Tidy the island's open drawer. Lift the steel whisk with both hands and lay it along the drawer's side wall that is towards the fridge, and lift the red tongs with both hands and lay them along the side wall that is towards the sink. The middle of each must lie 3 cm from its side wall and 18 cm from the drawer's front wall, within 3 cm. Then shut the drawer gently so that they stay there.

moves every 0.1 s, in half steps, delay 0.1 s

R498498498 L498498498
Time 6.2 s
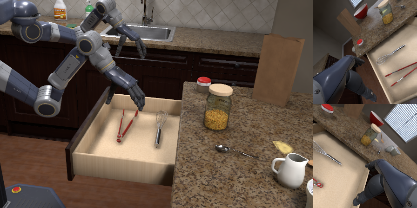C526 R480622498500600500599500488096t515488623i521606624m504606625r487607622l472604602e409630511 L477609596500600500401500512096t515512623i521394624m504394625r487393622l472396602e412605649

E510499
E534497
R498500498 E568495
E599493
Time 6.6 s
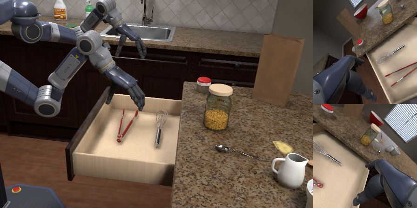C526 R480622498500600500599500488096t515488623i521606624m504606625r487607622l472604602e409630511 L477609596500600500401500512096t515512623i521394624m504394625r487393622l472396602e412605649

E617492
E619491
E602492
E571495
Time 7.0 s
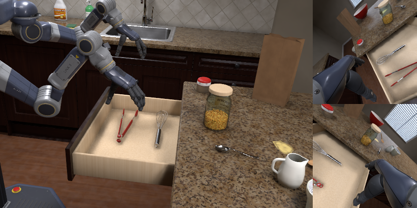C526 R480622498500600500599500488096t515488623i521606624m504606625r487607622l472604602e409630511 L477609597500600500401500512096t515512623i521394624m504394625r487393622l472396602e412605649

hold
hold
hold
hold
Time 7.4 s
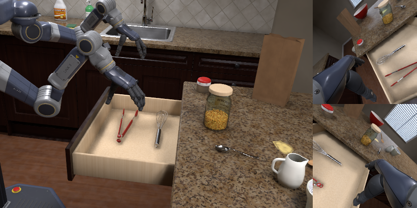C526 R480622498500600500599500488096t515488623i521606624m504606625r487607622l472604602e409630511 L477609597500600500401500512096t515512623i521394624m504394625r487393622l472396602e412605649

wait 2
R499500502t500501500i500499500m500499500r500499500 L500502496t500499500i500501500m500501500r500501500
R510512518500498500500t500509501i500491501m500491500r500491500l500493504 L512516488501498503500t500491501i500509501m500509500r500509500l500507504
R522526537498496499500t500511501i500487501m500488500r500488500l500491505 L526534481500498507500t500489501i500509501m500512500r500512500l500509505
R536540552497494498500t500515501i500486501m500488500r500488500l501491504 L540550473500498512500t500492501m500511500r500511500
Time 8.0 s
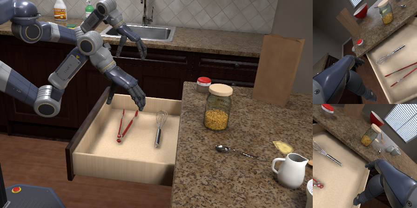C526 R482624501500600500599500489093t515493624i521600625m504601625r487602622l472601604e408631512 L479612595498600500401498511092t515507624i521400625m504399625r488398622l472399604e414606647

R543548564497494498500t500513500i500488500m500488500r500488500l501490504 L548560468501496514500t500495500i500505500m500505500r500505500
R544552569498494496500t500513500i500488500m500488500r500488500l501492503 L550566465501494514500t500495501m500501500r500502500
R546550570498492496500t500513500i500489500m500488500r500488500l500487502 L551568463502496513500t500486501i500507501m500502500
R547550573498492496500t500511500i500490500m500488500r500488500l500487501 L553568462502496513500t500499500i500501500m500501500e534502455
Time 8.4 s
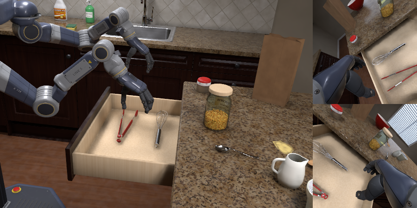C526 R492634515501600497600499494061t515509624i521584625m504586625r488586622l473590609e405632515 L490625588487599500401487508077t515499625i521407625m504406625r488406622l472405607e421608638

R545550572498494496500t500504500i500495500m500495500r500495500 L552566464501494514500t500503499i500499500e535498451
R544550569498494496500t500502500i500496500m500495500r500495500l500498499 L551564466500494512500e535500446
R544546566498494496500t500501500m500499500l500499500 L548560468500496512500
R539542559498494496500t501514498i500492499m500495499 L541552471501496510500t500501500
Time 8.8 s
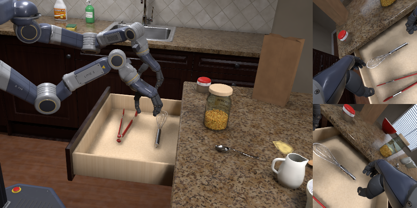C526 R502646530502600494600498499046t515516624i521576626m504577625r488578622l473578609e407629518 L501640581476597500403476504077t515499624i521407626m504407625r488406622l472405607e429608626

R533534550498494496500t500503500i500498500m500499500 L534544474500496507500
R524528541t501513498i500493499m500495499 L528538477500498507500
R521520531499496497500t499494501i500504501m500501501 L522528483500498504500
R510510518i500504500m500501500 L512514491
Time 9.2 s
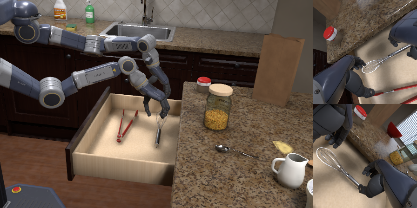C526 R509653541503600493600497503031t516526623i521570625m504574625r488576622l473577610e410623520 L509650576468595499405469502077t515500624i521407626m504407625r488406622l472405607e433607616

L502504497500500500500
hold
hold
hold
